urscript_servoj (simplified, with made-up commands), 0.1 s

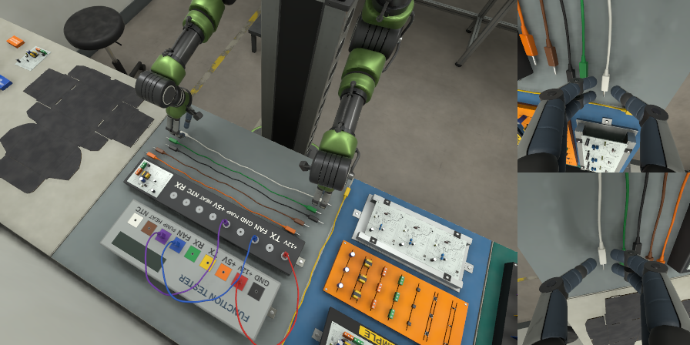R joints -2 -20 103 -3 -114 3, 284 -231 41, 15 -8 -98, 99 1 15, 20, tips 0 -19 146, 12 18 147, -12 18 147. L joints 7 -19 102 -8 -114 -6, 287 270 42, 14 9 -99, -99 1 -14, 20, tips 0 19 145, 12 -18 147, -12 -18 146. Torso joints 778. Base. Camera 612 238 796, -37 -21 -91, -47 88 -1
right: servoj([-0.0365, -0.3544, 1.7906, -0.0549, -1.9832, 0.0583])
right: rq_move(214)
right: set_thumb([0.000, -0.019, 0.146])
right: set_index([0.012, 0.018, 0.147])
right: set_middle([-0.012, 0.018, 0.147])
left: servoj([0.1188, -0.3365, 1.7795, -0.1462, -1.9856, -0.1128])
left: rq_move(215)
left: set_thumb([0.000, 0.019, 0.145])
left: set_index([0.012, -0.018, 0.147])
left: set_middle([-0.012, -0.018, 0.146])
set_torso([0.778])
set_base([0.000, 0.000, 0.0000])

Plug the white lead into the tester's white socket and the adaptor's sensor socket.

right: servoj([-0.0410, -0.3299, 1.7391, -0.0531, -1.9764, 0.0741])
right: rq_move(215)
left: servoj([0.1256, -0.3150, 1.7305, -0.1351, -1.9793, -0.1010])
left: rq_move(216)
